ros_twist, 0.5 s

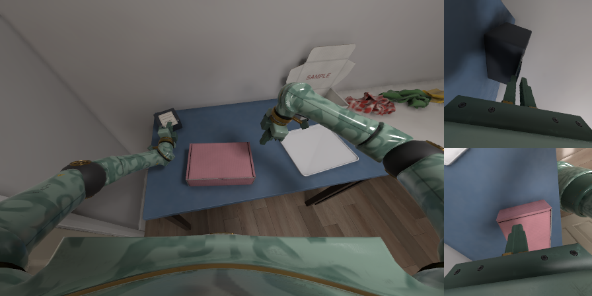R 470 -163 187, 0 20 -98, -100 -2 0, 0. L 655 273 83, 98 11 -14, 12 10 99, 9. Base. Head 0 55. Camera 111 0 653, 57 0 -82, 0 -100 0

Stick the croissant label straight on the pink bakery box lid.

right_twist: {linear: {x: 0.000, y: 0.000, z: 0.000}, angular: {x: 0.00, y: 0.00, z: 0.00}}
right_gripper: {position: 0.000}
left_twist: {linear: {x: 0.001, y: -0.001, z: 0.000}, angular: {x: 0.00, y: 0.00, z: 0.00}}
left_gripper: {position: 0.000}
cmd_vel: {linear: {x: 0.000, y: 0.000}, angular: {z: 0.000}}
head: {pan: 0.00, tilt: 0.00}
